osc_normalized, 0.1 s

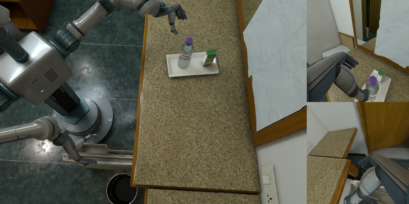R 547 -84 908, 42 67 -61, 57 -72 -40, 93, tips 15 -10 122, 21 103 119, 4 105 123, -13 105 119, -28 101 98. L 493 555 1070, 51 12 -85, 23 -97 0, 79, tips 14 -1 122, 21 -95 121, 4 -95 123, -13 -95 119, -28 -94 102. Camera 829 -40 1821, -23 29 -93, 77 64 0

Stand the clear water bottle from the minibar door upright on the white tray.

done
